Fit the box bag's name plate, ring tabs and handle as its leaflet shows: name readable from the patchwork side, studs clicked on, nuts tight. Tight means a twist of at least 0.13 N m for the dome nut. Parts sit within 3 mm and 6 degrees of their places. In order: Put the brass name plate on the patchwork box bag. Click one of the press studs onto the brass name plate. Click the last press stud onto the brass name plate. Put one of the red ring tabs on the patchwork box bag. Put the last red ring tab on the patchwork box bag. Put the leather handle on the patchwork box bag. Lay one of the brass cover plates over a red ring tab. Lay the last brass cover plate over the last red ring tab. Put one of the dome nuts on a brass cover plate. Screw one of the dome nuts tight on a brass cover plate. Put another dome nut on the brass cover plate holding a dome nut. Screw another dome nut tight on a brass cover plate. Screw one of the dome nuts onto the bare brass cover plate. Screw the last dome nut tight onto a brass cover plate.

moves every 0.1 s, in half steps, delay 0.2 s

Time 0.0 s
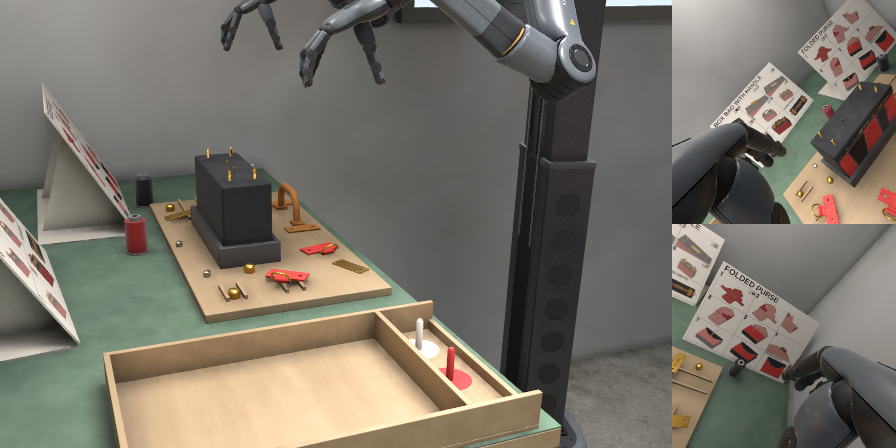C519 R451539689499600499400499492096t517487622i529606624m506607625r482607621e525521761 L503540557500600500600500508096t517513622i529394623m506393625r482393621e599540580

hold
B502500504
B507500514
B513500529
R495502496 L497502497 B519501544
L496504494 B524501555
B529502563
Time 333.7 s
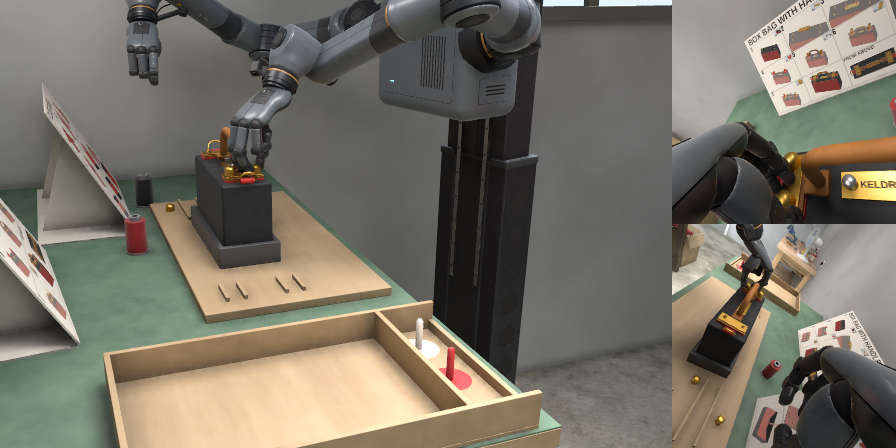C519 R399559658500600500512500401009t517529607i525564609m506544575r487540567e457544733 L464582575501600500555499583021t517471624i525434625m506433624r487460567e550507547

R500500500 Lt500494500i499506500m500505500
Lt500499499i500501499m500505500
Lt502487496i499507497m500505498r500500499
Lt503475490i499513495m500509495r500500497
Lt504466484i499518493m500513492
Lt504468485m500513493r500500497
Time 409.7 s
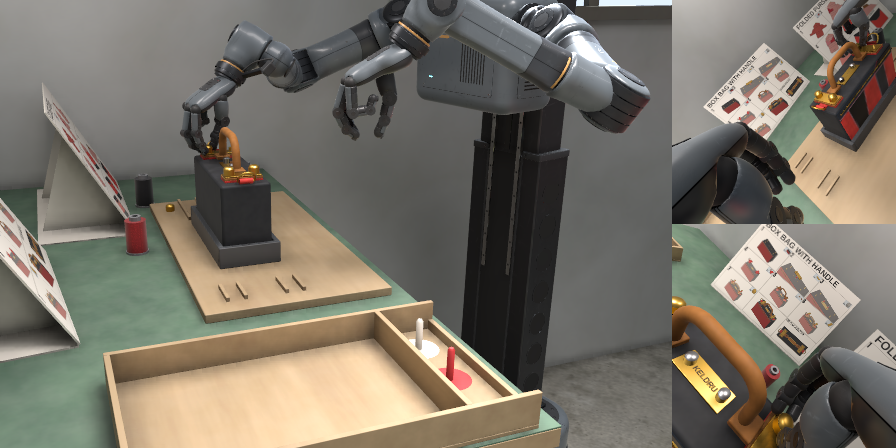C519 R436582612501600499416500446010t506534622i525559625m506561624r486542556e475558713 L512559540501600500600499504022t517473624i525434625m506434625r487459566e614549557

R495498511504530502500
R495498511504542500500
R495498511503548499500
R495500511502550501500
R496500509504550502500m500480491
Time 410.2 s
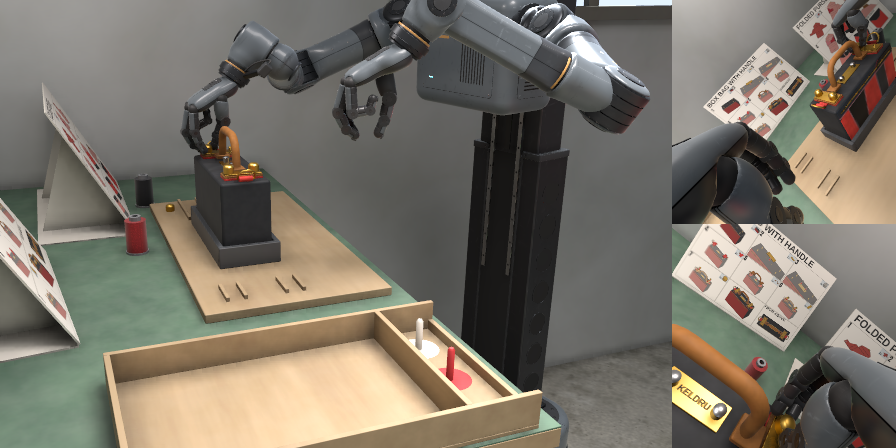C519 R436581611500600499405500469009t505534622i524557624m506563624r486542556e475558709 L512559540501600500600499503022t517473624i525434625m506434625r487459566e614549557

R496502509504546500500
R498500510503532499500
Rt508530487i499491496
R500500509
L502496505
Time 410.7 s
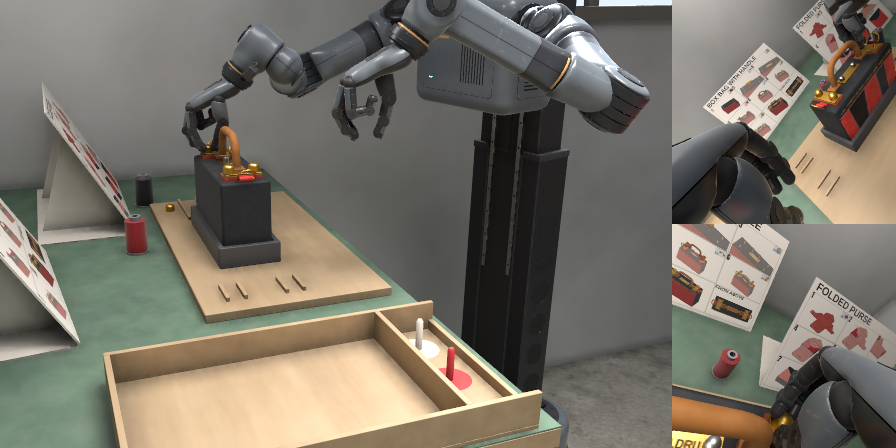C519 R436581612499600499400499505008t511534623i524554623m506563625r486542556e477559699 L512559540501600500600499503022t517473624i525434625m506434625r487459566e614549557

Rt507530487m500480490
R501498503500500500500
hold
hold
hold
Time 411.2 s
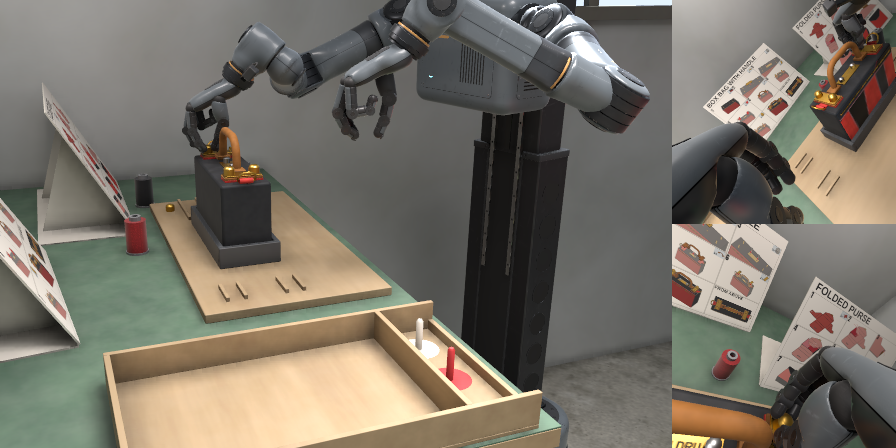C519 R436581611499600499400499505007t510535623i524554623m506563625r486542556e478559698 L512559540501600500600499503022t517473624i525434625m506434625r487459566e614549557

Rt505525490i500494498m500482492
Rt502511497i500497499m500492497
Rt500499500i500501500m500501500
Rt500499500i500501500
Rt500499500i500502500m500502500
Rt500499500i500502500
Rt501496500i500505500m500504500r500500501
Rt504494500i501509501m500504499r500499505
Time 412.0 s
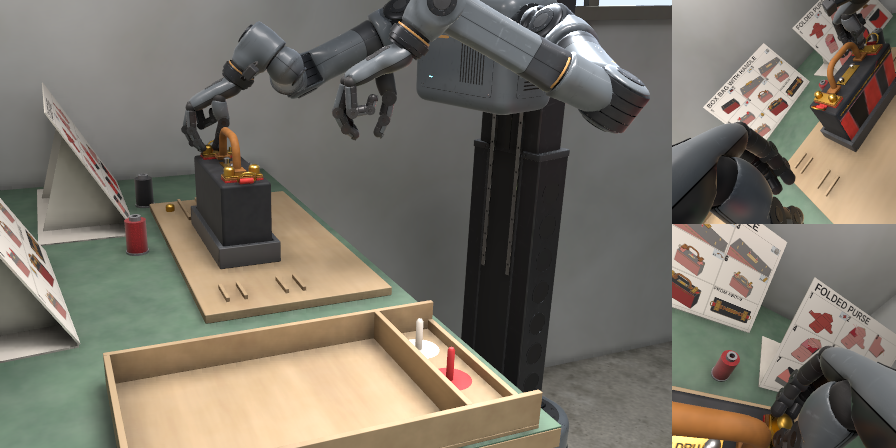C519 R436581611499600499400499505012t510532623i524556623m506565626r486542556e478559698 L512559540501600500600499503022t517473624i525434625m506434625r487459566e614549557

Rt506495500i501510501m500502499
Rt505498500i501509501m500499499r500499505
Ri500503501r500499505 L500500500
R499498502t502500500r500499505
R499494506501498498500i500498500m500499500
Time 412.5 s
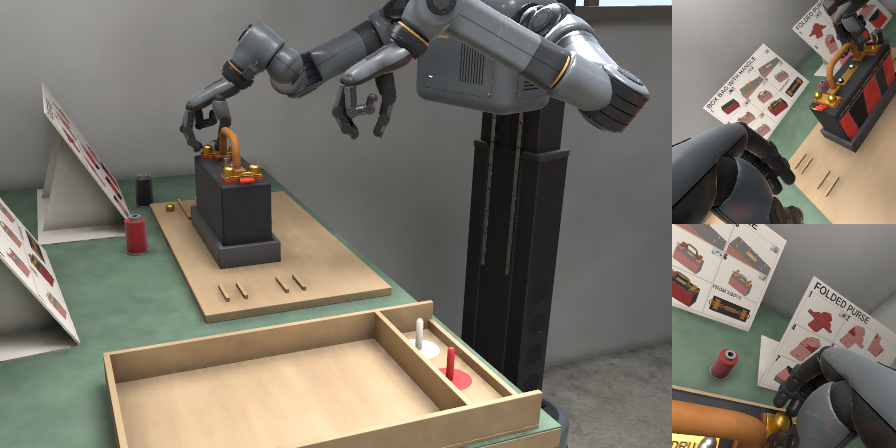C519 R436581612499600499400499505025t515527623i525568624m506568625r487541562e478559698 L512559540501600500600499503022t517473624i525434625m506434625r487459566e614549557

R499494506501474498500r500500502
R499498502501444498500
R501500503500428500500
R501500503500424500500
R501500503500424500500e491488558
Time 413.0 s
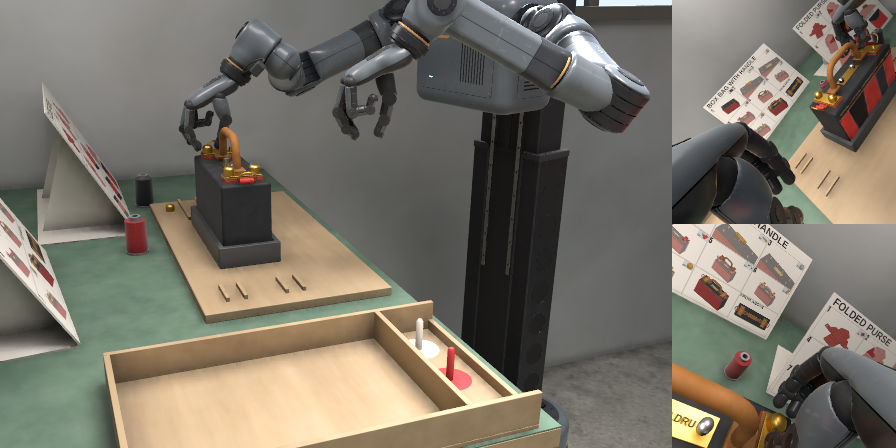C519 R436580613500600500403500477023t517527623i525567625m506567625r487540566e476558703 L512559540501600500600499503022t517473624i525434625m506434625r487459566e614549557

R500502500498426499500
R500500500498450499500
R500500500498480499500
hold
hold
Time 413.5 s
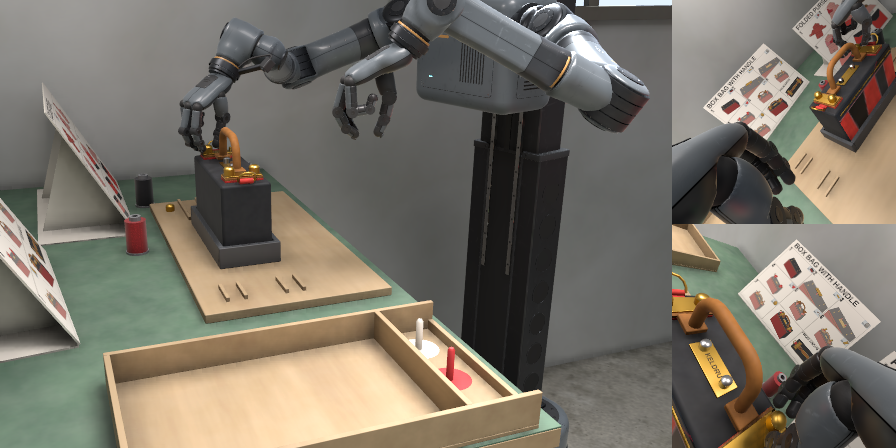C519 R436580613500600500431500428023t517527623i525567625m506567625r487540566e474556716 L512559540501600500600499503022t517473624i525434625m506434625r487459566e614549557

R500502500i500498500m500498500
R502506501t500502500
Rt501512498i499494499m500494498r500500498
R500502500t500503501i500496500m500496500r500500501
Rt500502501i500495500m500496500r500500501
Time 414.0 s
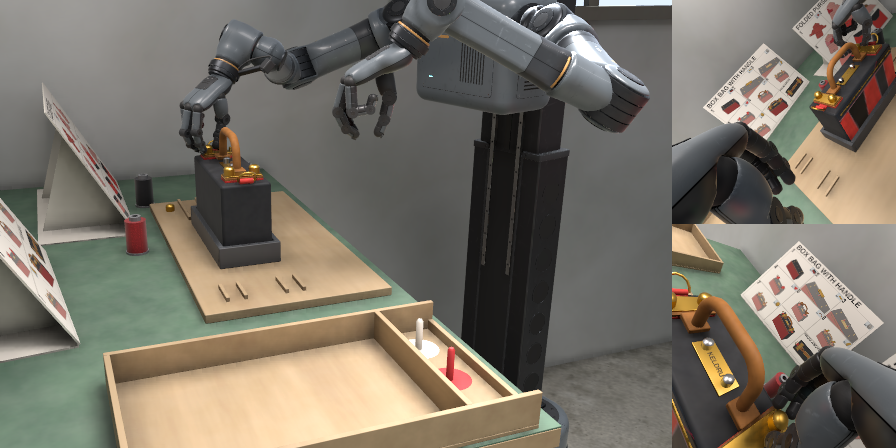C519 R436581613500600500431500427021t517528623i525565625m506565625r487540566e475557717 L512559540501600500600499503022t517473624i525434625m506434625r487459566e614549557

Rt500496501i500501500m500497501
Rt500501500i500499500m500500501
Rt501513496i499493498m500495498r500500498
Rt502524492i499487496m500490495r500500497
Rt503525490i499486495m500489494
Rt502522492r500500497
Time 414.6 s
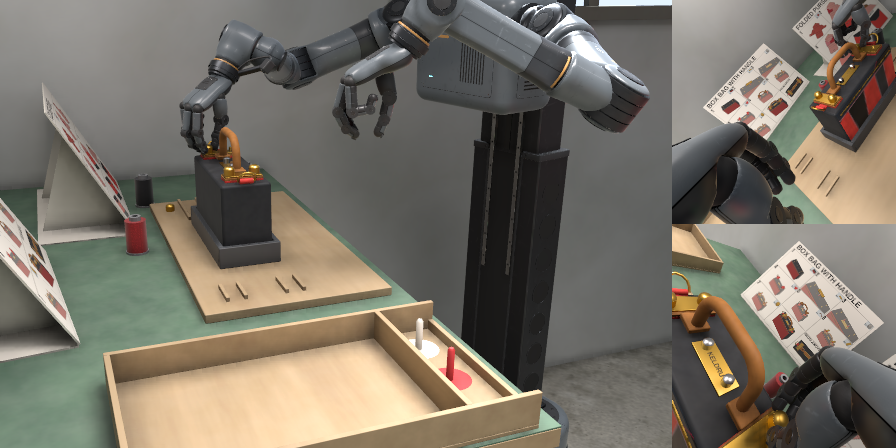C519 R436581613500600500431500427012t517533623i525561625m506560624r487541566e475557717 L512559540501600500600499503022t517473624i525434625m506434625r487459566e614549557

R500500500500502500500t502522491i499486495r500500497
R500500500500518500500
R500500500500536500500r500500497
R500500500500544500500
R500500500502546501500
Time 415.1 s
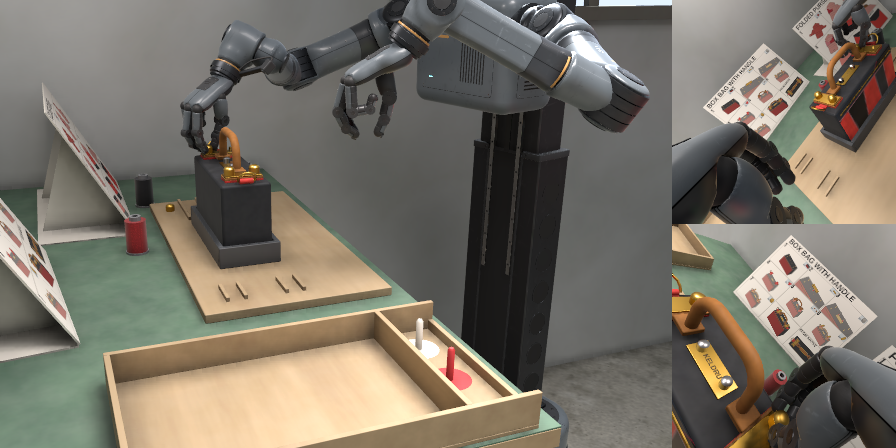C519 R436581613500600499425500434010t516534623i525561624m506559624r487541562e475557716 L512559540501600500600499503022t517473624i525434625m506434625r487459566e614549557

R500500500502546501500t506522492r500501497
R499500502500546500500t508524491m500488495
R499498502500546500500t510527489i499486495m500486494
R499498502501546498500t510529487i499485494m500485493r500501499e502496461
R498498504502546501500r500501499
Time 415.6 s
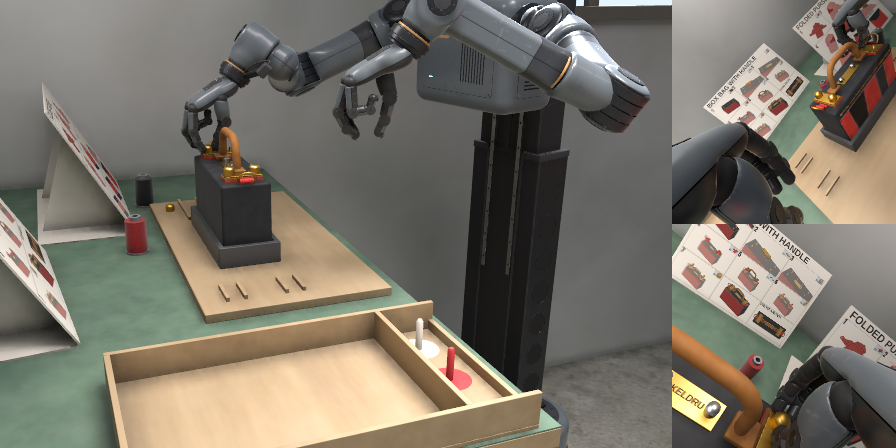C519 R436581613500600499404500472009t513534622i525559624m506560624r487542558e476559708 L512559540501600500600499503022t517473624i525434625m506434625r487459566e614549557

R498498504502544501500t509529487 L499498502
R498498504500528500500
hold
hold
hold
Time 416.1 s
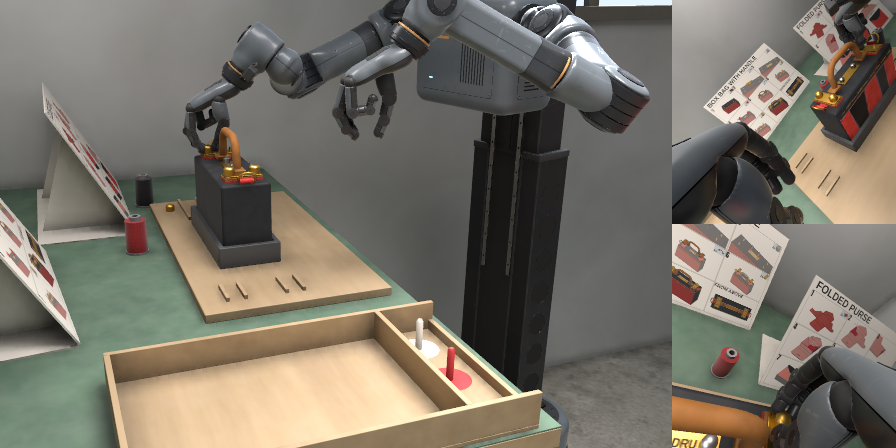C519 R436581612500600500400500505009t514534623i525559624m506561624r486543557e477559698 L512559540501600500600499503022t517473624i525434625m506434625r487459566e614549557

R501498503500500500500t511529487
hold
hold
hold
Rt509525490i499488495m500487494
Rt504511497i500495498m500494498
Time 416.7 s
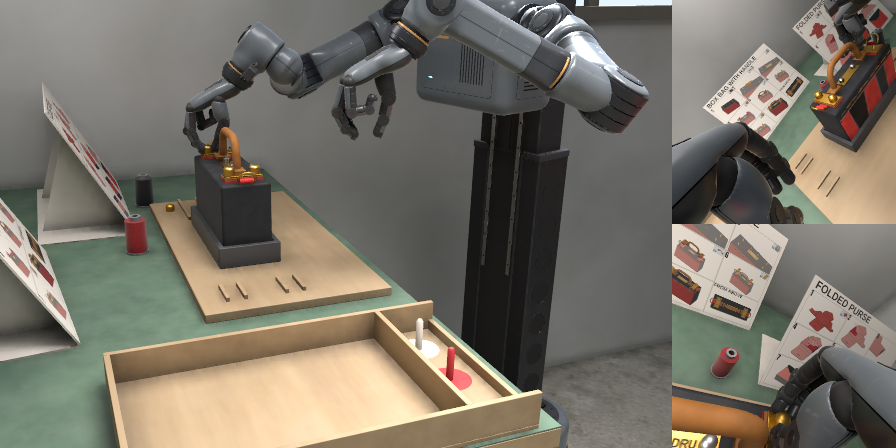C519 R436581612500600500400500505009t515534623i525559624m506560624r486543557e478559698 L512559540501600500600499503022t517473624i525434625m506434625r487459566e614549557

Rt500499500i500501500m500501500
Rt500499500i500501500
Rt500498500i500501500m500502500
Rt500499500i500501500m500502500
Rt500497500i500503500m500504500
Rt500497500m500503500
R501500498 L502500501
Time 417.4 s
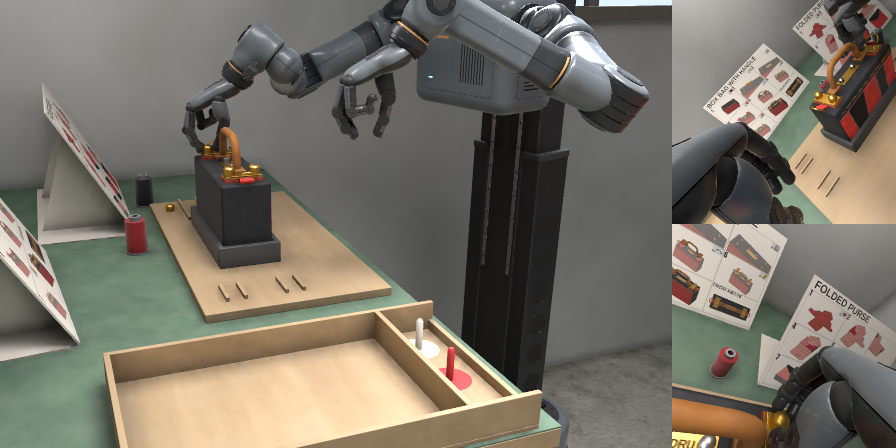C519 R436581613500600500400500505015t514531623i525562625m506563625r486543557e478559698 L512559540501600500600499503022t517473624i525434625m506434625r487459566e614549557

Rt501499500r500499502
R500498500t502498500i500502500m500501500r500499505
R489482515500490500500t502497500i500503500m500502500r500499505
R473462531500478500500r500499506
R455470552501460498500r500499505 L498498504
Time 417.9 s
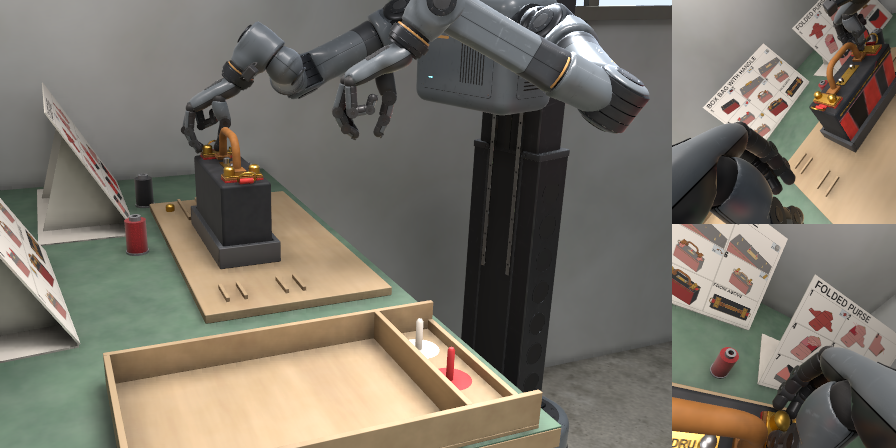C519 R436581612500600500400500505021t515528623i525565625m506566625r487542558e478559698 L512559540501600500600499503022t517473624i525434625m506434625r487459566e614549557

R441494568501442498500i500501500r500499504 L498498504
R442522566500432500500r500500503
R450542556497430501500
R460556545498430499500r500500501
R467562538500430500500e508494559
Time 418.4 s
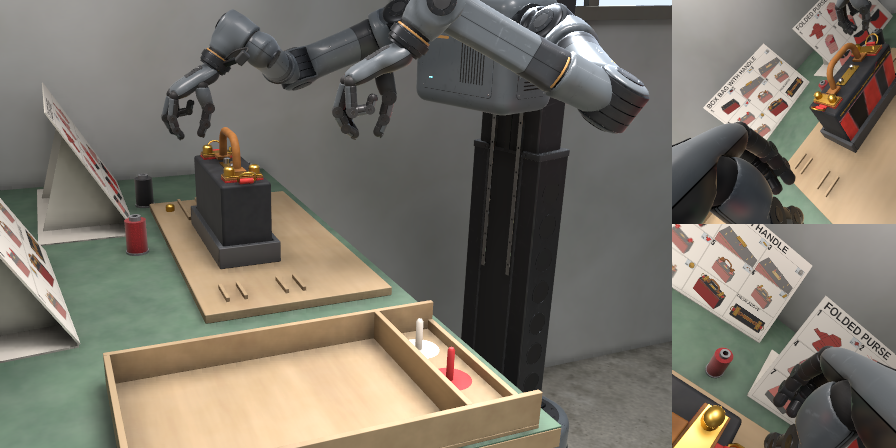C519 R424578626500600501407501463026t516526623i525568625m506568625r487540566e475557718 L512558541501600500600499503022t517473624i525434625m506434625r487459566e614549557

R469568534500430500500
R470574532498430499500
R467582533498432499500
R466590535498434499500
R474584528498452499500
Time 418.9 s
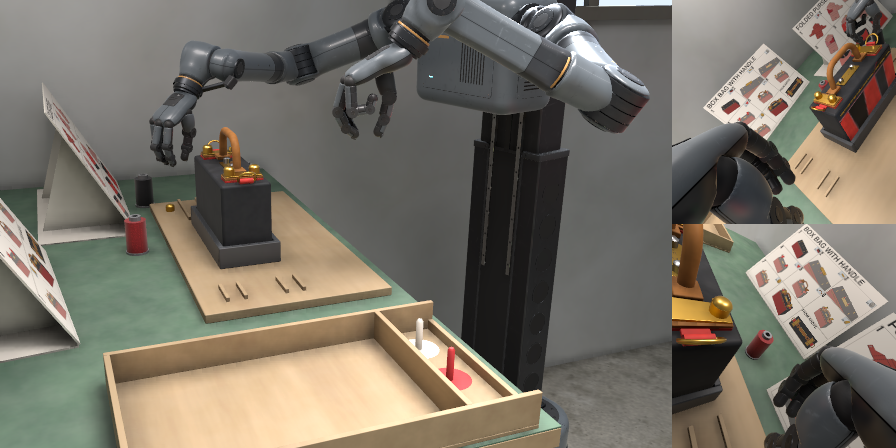C519 R413598638500600501456501410026t516525623i525568625m506568625r487540567e476556731 L512558541501600500600499503022t517473624i525434625m506434625r487459566e614549557

R484572517499474502500
R493546510
hold
R499500502500500500500
R500500500
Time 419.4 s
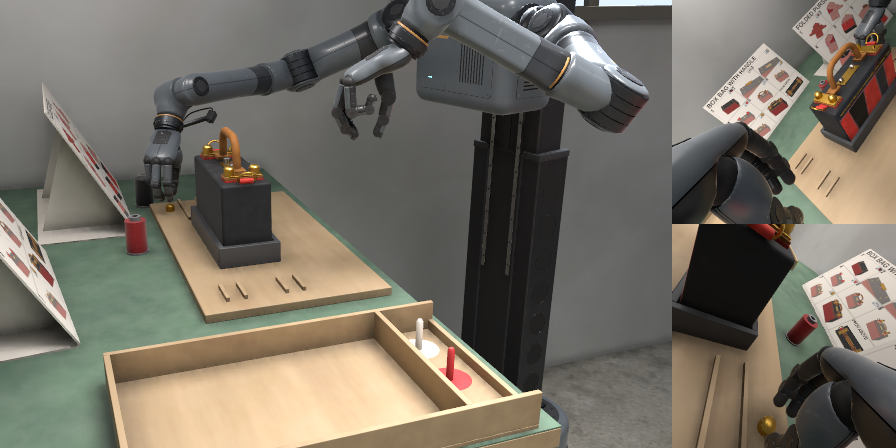C519 R408616643500600500485500401026t516525623i525568625m506568625r487540567e476559725 L512559540501600500600499503022t517473624i525434625m506434625r487459566e614549557

hold
R500500500
hold
hold
R500498500
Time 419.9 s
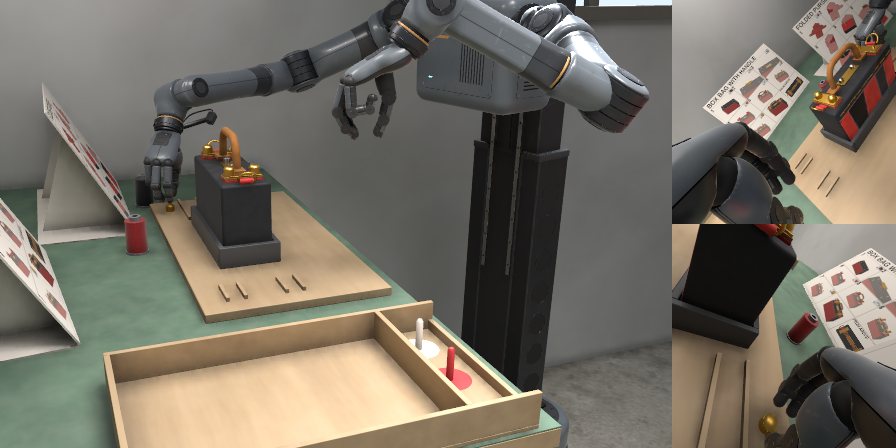C519 R408616643500600500485500401026t516525623i525568625m506568625r487540567e477559725 L512559540501600500600499503022t517473624i525434625m506434625r487459566e614549557

R500498500
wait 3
R501502498
R502506495500498500500
R504508495
R503510499501500498500
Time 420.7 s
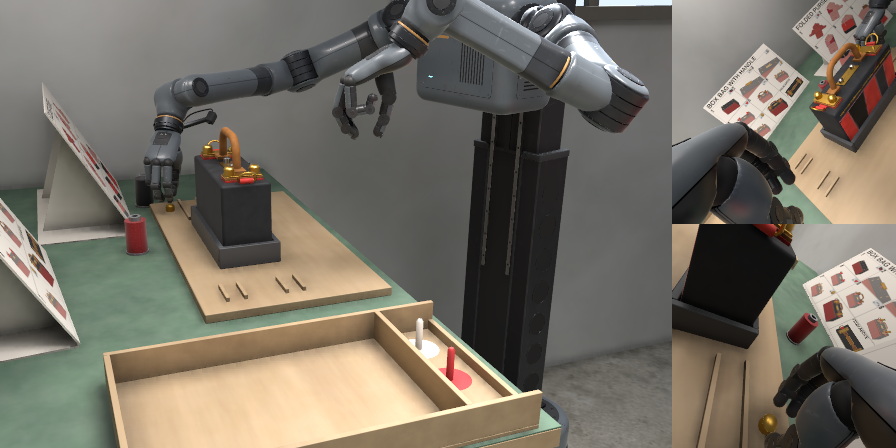C519 R408616643500600500485500401026t516525623i525568625m506568625r487540567e476559725 L512558541501600500600499503022t517473624i525434625m506434625r487459566e614549557

R500512500
R500510500
R500510500
R500512500
R500510500
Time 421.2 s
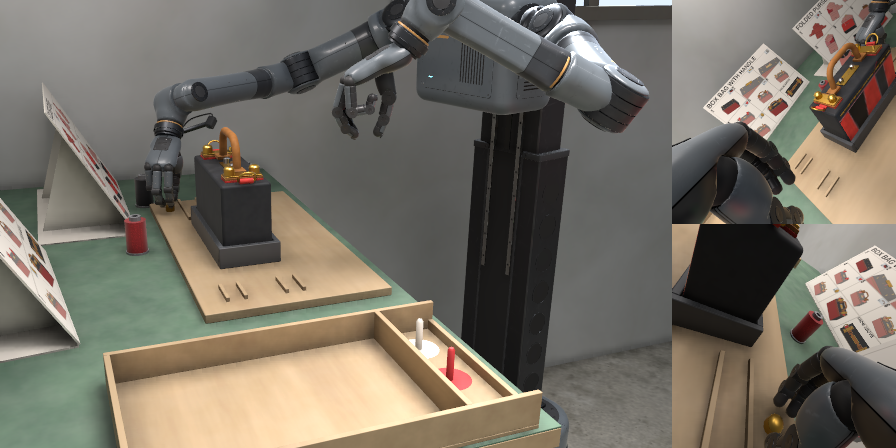C519 R408619642501600501486501401026t516525623i525568625m506568625r487540567e477560723 L512559541501600500600499503022t517473624i525434625m506434625r487459566e614549557

R500508500
R500506500
R502504501
R502504501
R499504502
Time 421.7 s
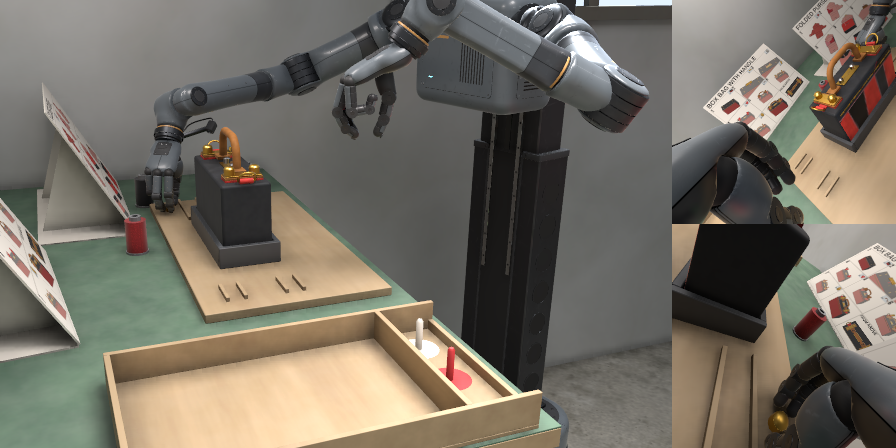C519 R408621642501600500486501401026t516525623i525568625m506568625r487540567e477561722 L512559540501600500600499503022t517473624i525434625m506434625r487459566e614549557

R500506500
R500508500
R500500500m500501500
hold
hold
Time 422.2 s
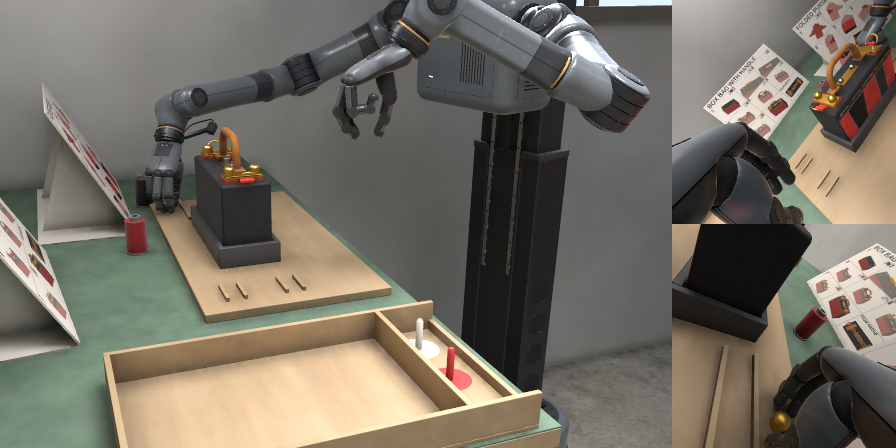C519 R409622642501600500486500401026t516525623i525568624m506567624r487540567e477561722 L512558541501600500600499503022t517473624i525434625m506434625r487459566e614549557

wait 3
Rt500501500i500498500m500498500
Rt500504501i500495500m500495500
hold
Rt500504500i499495500m500495500
Rt500505500i499495500m500495500
Rt500506500i500495500m500495500
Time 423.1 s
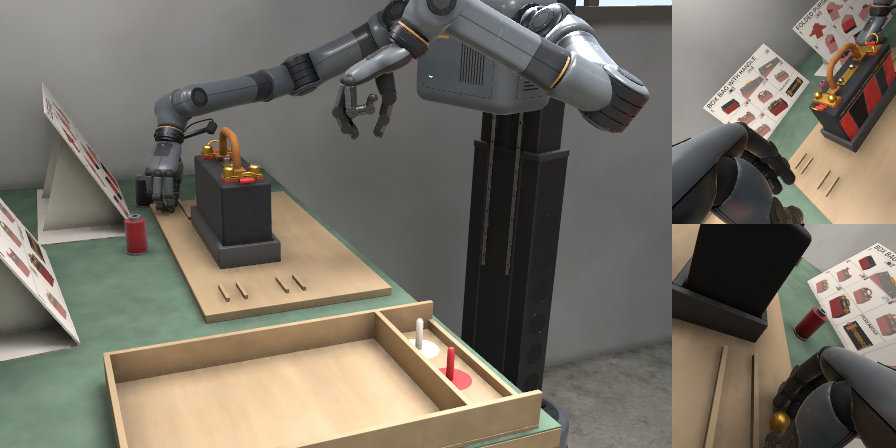C519 R409622642501600500486500401020t516528624i525565625m506564625r487540567e477561722 L512559540501600500600499503022t517473624i525434625m506434625r487459566e614549557

Ri499494500m500495500
Rt500502500i500498500m500499500
Rt501506498i500498499m500498499r500500499
Rt501510497i500496498m500496498r500500497
Rt502513496i500495498m500495497
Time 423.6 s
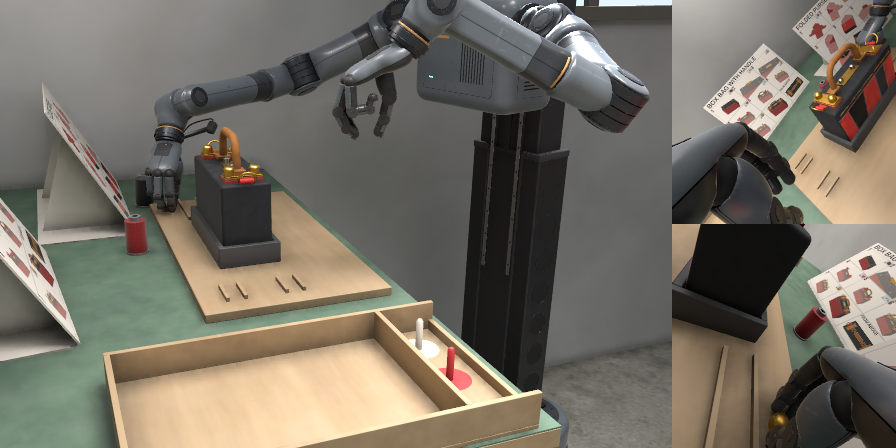C519 R409621642501600501486501401014t516530625i525560625m506560625r487540567e477561722 L512558540501600500600499503022t517473624i525434625m506434625r487459566e614549557

Rr500500497
Ri499494498m500494497r500500497
Rt501512497m500494498r500500497
Rr500500497
Rt501509498i500495499m500495499r500500497
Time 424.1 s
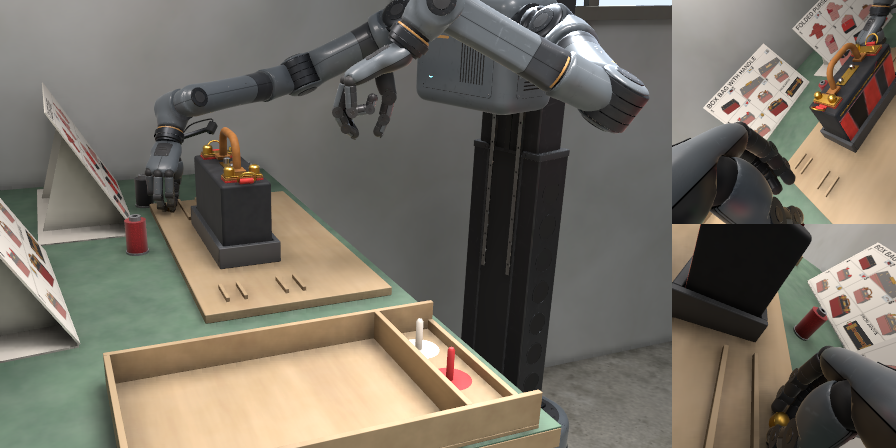C519 R409622642501600501486501401012t517532624i525560625m506560624r487540562e477561722 L512558541501600500600499503022t517473624i525434625m506434625r487459566e614549557

R500494500
R500488500m500495498r500501498
R500488500r500501498
R500494500
hold
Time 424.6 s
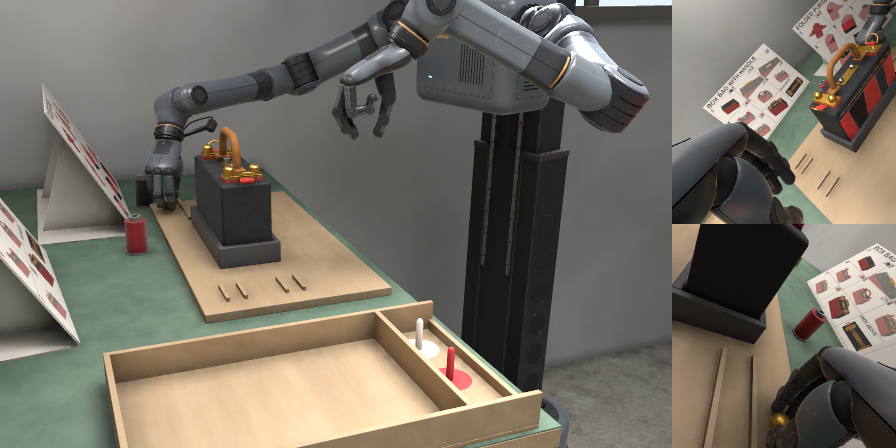C519 R409620642501600501486501401012t516531624i525560625m506560625r487541559e477561723 L512559540501600500600499503022t517473624i525434625m506434625r487459566e614549557

Rr500501499
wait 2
R500492500
R500482500
R505462498500508500500
R511442494500520500500
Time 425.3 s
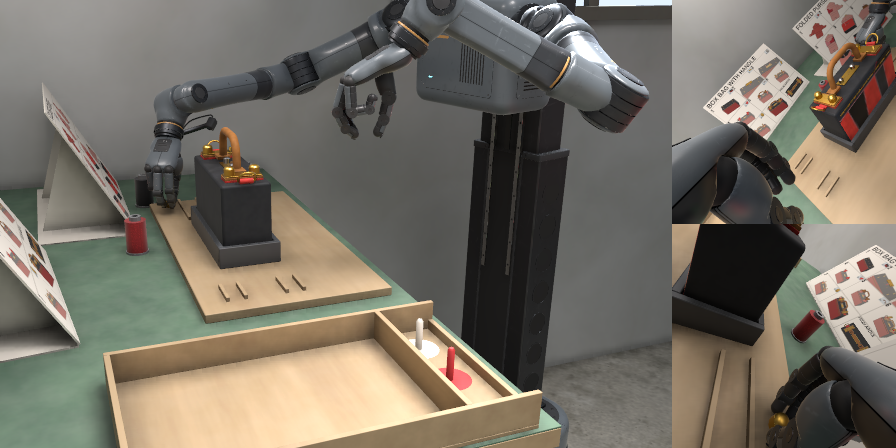C519 R408619642501600500486501401012t516531624i525560625m506560625r486542557e477561723 L512559540501600500600499503022t517473624i525434625m506434625r487459566e614549557

R518420489500538500500
R528404482499556502500t501511497
R533400480499566502500t501512497i500494498m500494498
R531404479500568500500
R536404474501568498500m500494497
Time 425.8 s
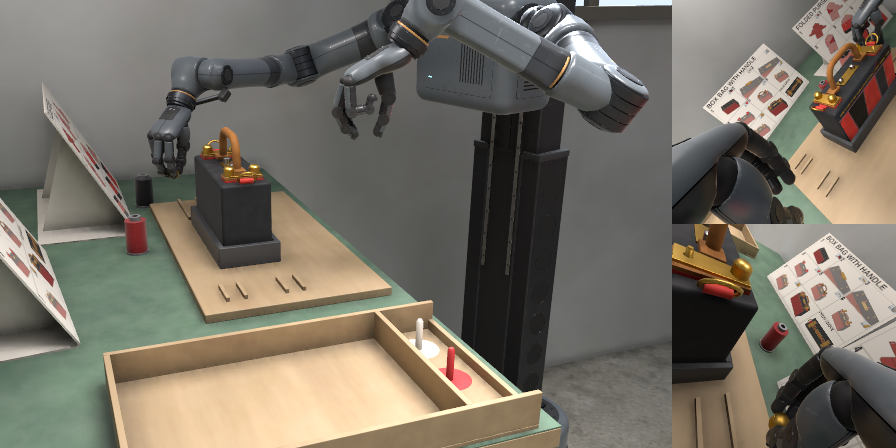C519 R413599639500600500453500412012t516531624i525560625m506560625r486542557e477557732 L512558541501600500600499503022t517473624i525434625m506434625r487459566e614549557

R544404467500562500500
R561416457500540500500r500501500
R579436448501518498500
R590464442
R588488441
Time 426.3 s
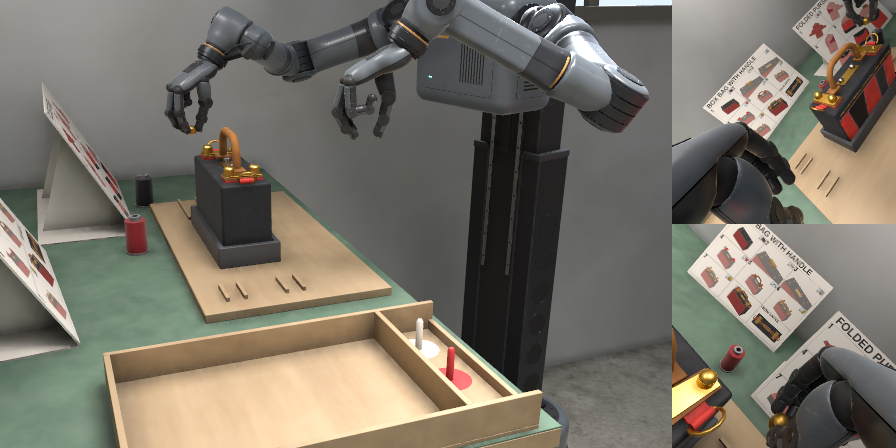C519 R427574630499600500416499446012t516531624i525559625m506560625r486543557e475554729 L512559540501600500600499503022t517473624i525434625m506434625r487459566e614549557

R575506451
R559512463500500500500e501506470
R531510479
R510502493
Rt501511497i500496498m500495498
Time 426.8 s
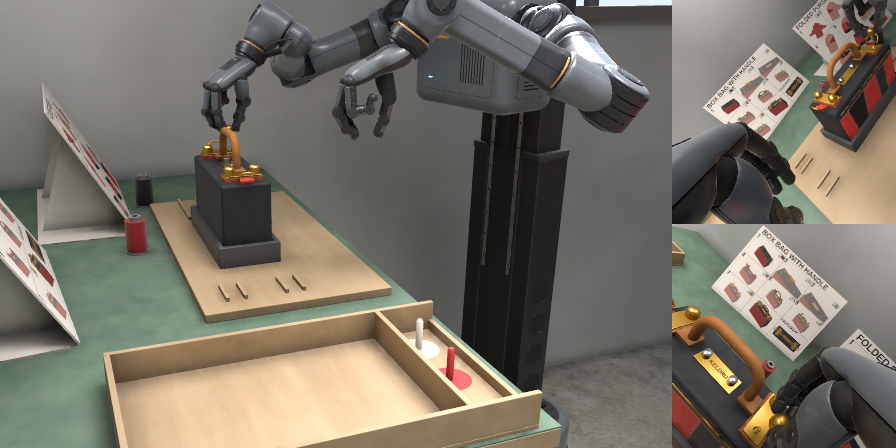C519 R447572617499600500415500447012t516531624i525559625m506560625r486543557e474556717 L512559540501600500600499503022t517473624i525434625m506434625r487459566e614549557

Rt501509498i500496499m500496499
hold
hold
R502502501m500495498
hold
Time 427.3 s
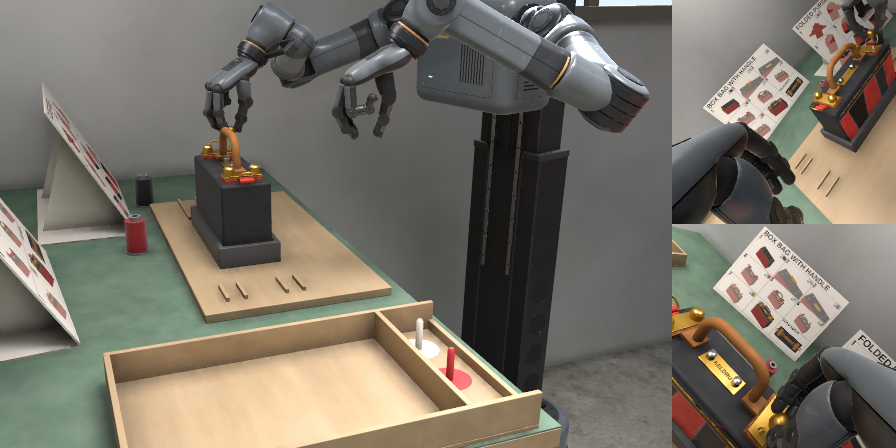C519 R447572617500600500415500447012t516531624i525560625m506560625r486543557e474556717 L512559540501600500600499503022t517473624i525434625m506434625r487459566e614549557

hold
R500500500
hold
R500500500
R498510499
R497530497501500498500
R497532497
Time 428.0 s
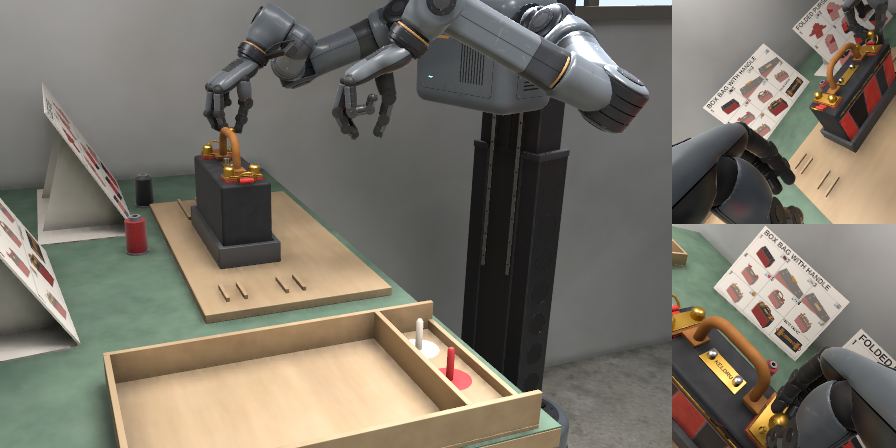C519 R447573617500600500415500447012t516531624i525560625m506560625r486543557e474556717 L512559540501600500600499503022t517473624i525434625m506434625r487459566e614549557

R498516499
hold
hold
hold
hold
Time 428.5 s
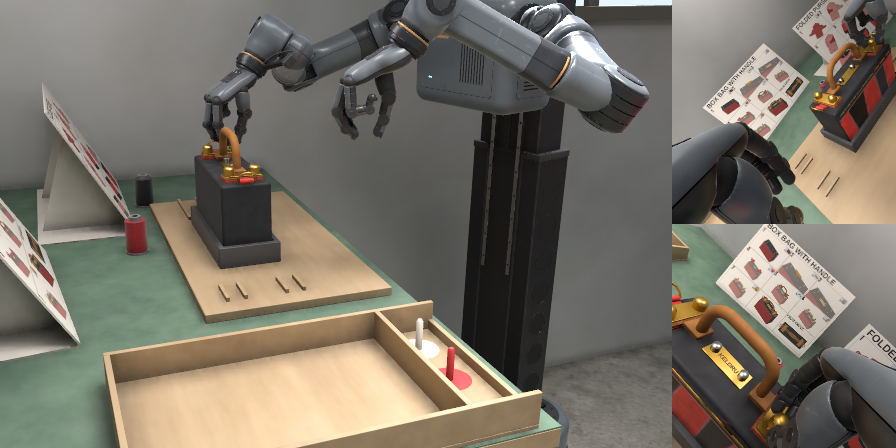C519 R446578617500600500415501447012t516531624i525560625m506560625r486543557e475558717 L512559540501600500600499503022t517473624i525434625m506434625r487459566e614549557

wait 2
R500500500498502499500
R500504500
R500508500
R500510500
R500508500
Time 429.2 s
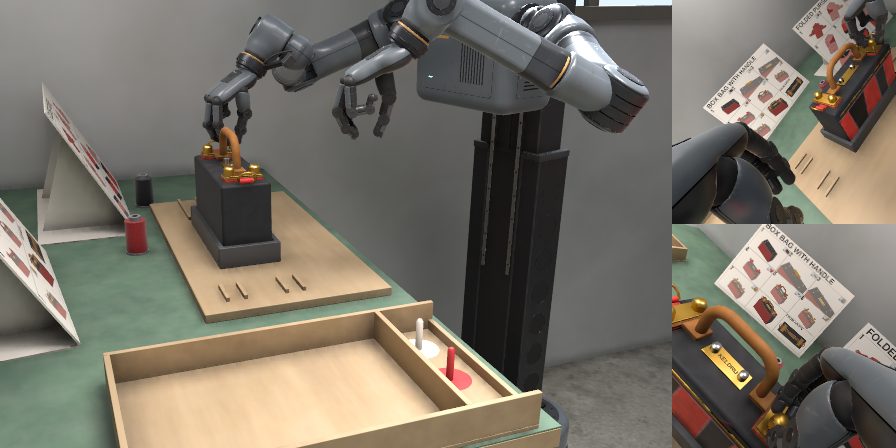C519 R446578617501600500415501448012t516531624i525560625m506560625r486543557e475558717 L512559540501600500600499503022t517473624i525434625m506434625r487459566e614549557

R500506500
R500506500
hold
R500500500t501511497m500495498
hold
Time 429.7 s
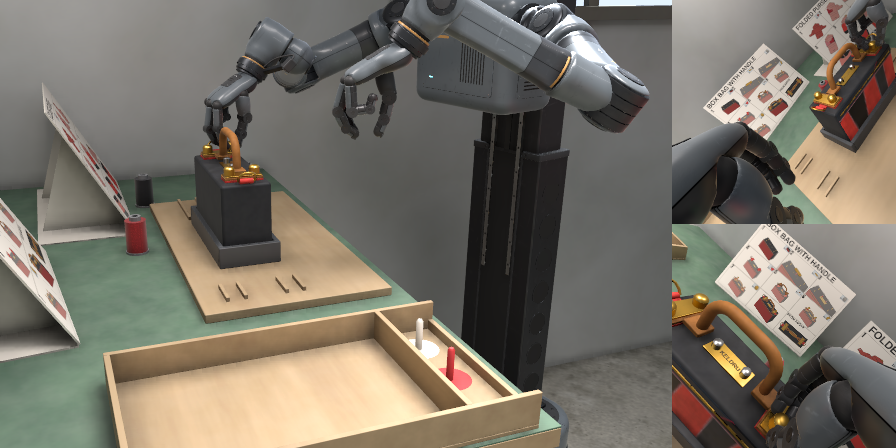C519 R446580617501600499415500448012t516531624i525559625m506560625r486543557e476559717 L512558541501600500600499503022t517473624i525434625m506434625r487459566e614549557

hold
hold
hold
hold
R498500499500514500500
R498502499500530500500
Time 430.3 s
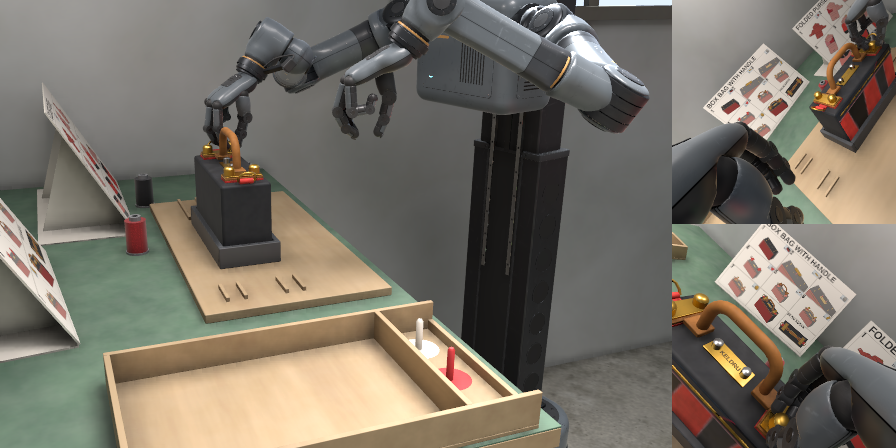C519 R446580617501600500415500448012t516531624i525559625m506560625r486543557e476559717 L512558541501600500600499503022t517473624i525434625m506434625r487459566e614549557

R498502499500536500500
R500502500500540500500t502512497
R497502501502560501500i500495498m500494497
R497502501502578501500t503512496
R498502499500580500500e505488430
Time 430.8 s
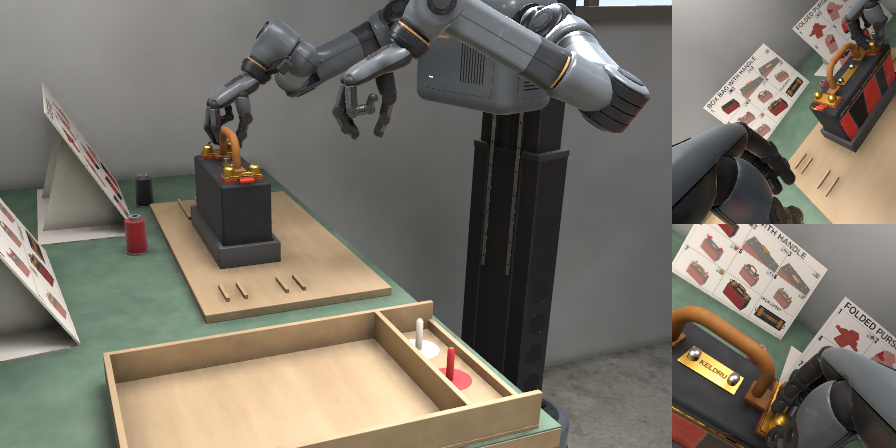C519 R446580617501600499403501477011t516531624i525559625m506560625r486543557e476560712 L512558541501600500600499503022t517473624i525434625m506434625r487459566e614549557

R502502496501576498500e472416455
R501502498503578499500e456352462
R498502504503584499500e473348453
R498500505500566500500e493398462
R498498504500530500500
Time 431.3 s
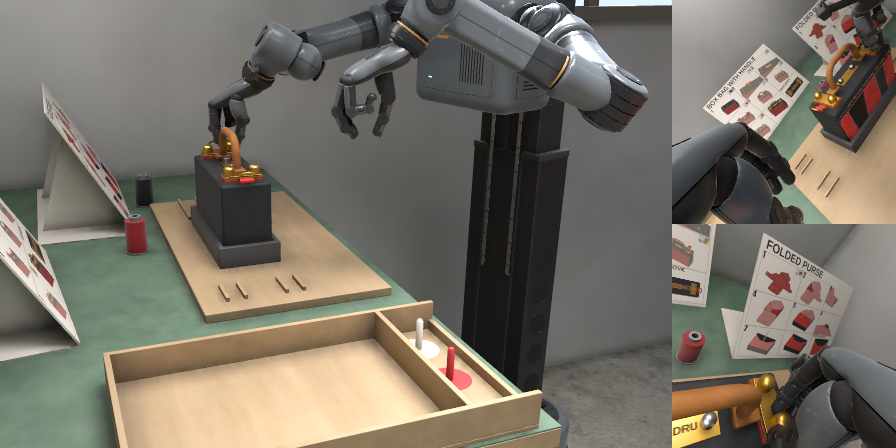C519 R446581616500600499414500550010t517532623i525559624m506560624r486543557e473545696 L512558541501600500600499503022t517473624i525434625m506434625r487459566e614549557

R498498504
hold
Rt501511497i500496499
R502502501501530498500t500506499i500498500m500498499e506468472
R502504501503578499500t500501500i500501500m500501500e523434436 Le500502500
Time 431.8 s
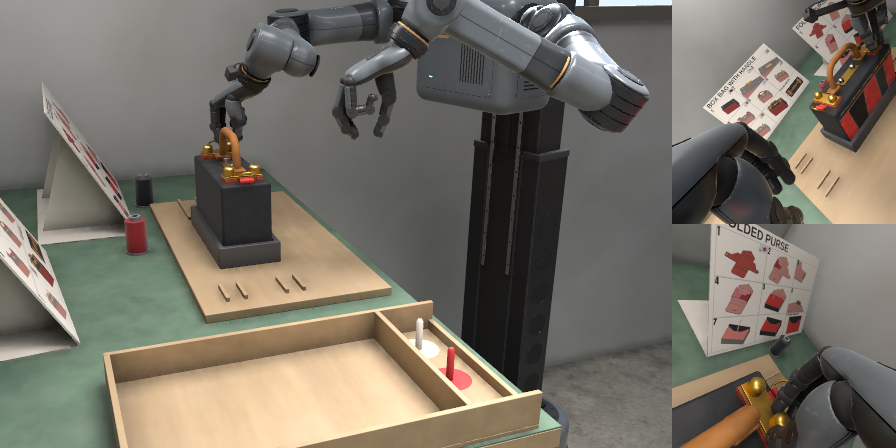C519 R446581617500600499426500568010t517532623i525558624m506559624r486543557e472532691 L512559540501600500600499503022t517473624i525434625m506434625r487459566e614549557

R503500499502546501500t500499500m500502500e521412453
R503496499500460500500t500499499i500502499m500503500e501410518
R502496505499402497500t500497500i500501500m500502500
R503498508499386497500t500496500i500503500m500503500
R502500505498386499500
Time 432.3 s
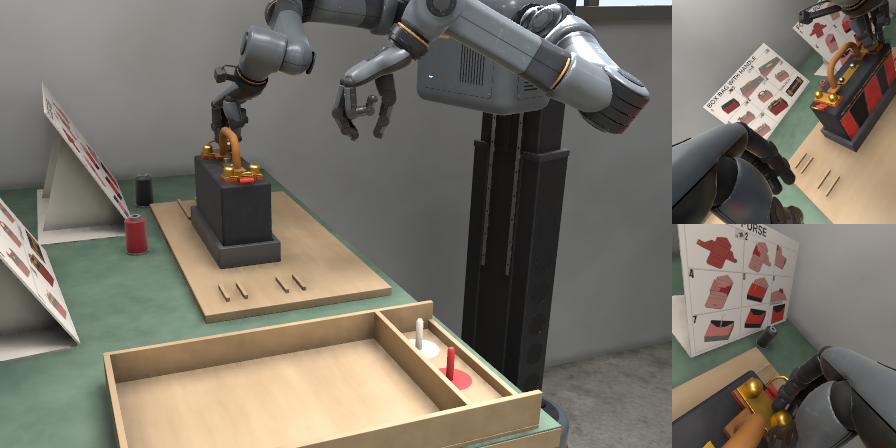C519 R446581616500600500431500572015t517531623i525561624m506562624r486543557e475515685 L512559540501600500600499503022t517473624i525434625m506434625r487459566e614549557

R502500501498386499500t501500500i500501500m500501500
R503500499498384499500t500502500i500499500m500499500e492494600
R503502499498384499500t500501500i500499500m500499500r500499502
R501500503498416499500t499505500m500495500r500497510
R501500503498462499500
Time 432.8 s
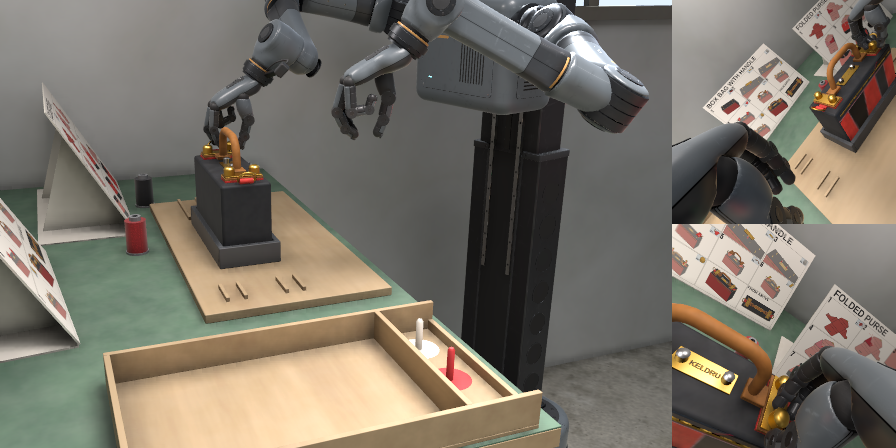C519 R447581617500600501404500472019t517529623i525564625m506564624r486543557e470510711 L512559540501600500600499503022t517473624i525434625m506434625r487459566e614549557

hold
Rt501502499i500495498m500500499
Rt501509497i499491498m500497498r500500498
Rt502516494i499488496m500493496r500500497
R500500500500530500500t502521492i499486496m500490496e499494478
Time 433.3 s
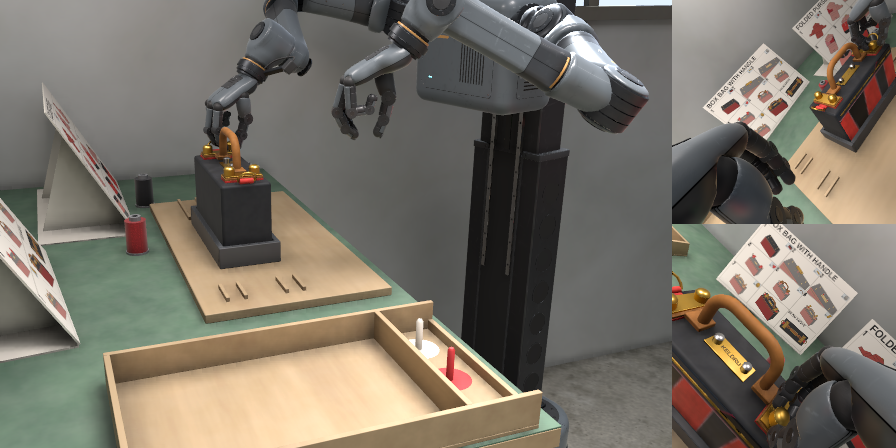C519 R447581617500600501415500447013t517533623i525565625m506560624r487540567e470510720 L512559540501600500600499503022t517473624i525434625m506434625r487459566e614549557

R501502498500578500500t503522491i499485495m500489495r500500497
R499500497502606501500t503523491i499485495r500500497
R499500497502614501500t504522491e506508400
R498500499502616501500i499487496m500491496r500500497
R498500499504616502500t504519493i499489497m500492497
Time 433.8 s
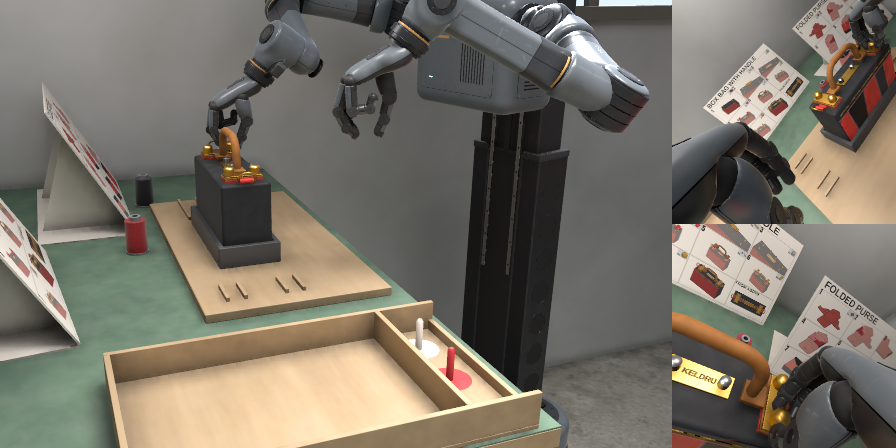C519 R447581617501600499400501503009t516535622i525562624m506558623r487540562e470511709 L512558540501600500600499503022t517473624i525434625m506434625r487459566e614549557

R498500499504616502500t502510497i500495498m500496498r500500499e530510400
R497502501503614499500t499500500i500500499m500501500r500500502e544480399
R497498501502554501500t500499500i500501500r500500502e540446435
R497496501500462500500t500499500i500502501m500502500e513436506
R498496504498404499500t501499500i500502501m500502500
